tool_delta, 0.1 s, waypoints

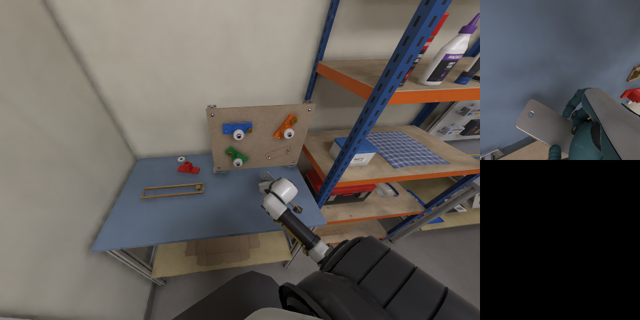R 160 613 507, 34 35 87, -69 73 -2, 28, tips 16 18 108, 16 77 108, 6 45 63, -10 43 56, -22 41 51. Base. Head -30 42. Camera 1544, 0 67 74, 100 0 0

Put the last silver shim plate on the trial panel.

R508474516507488477485t500516494i503482493m500500500r500500500l500500501 B500500499 E505500
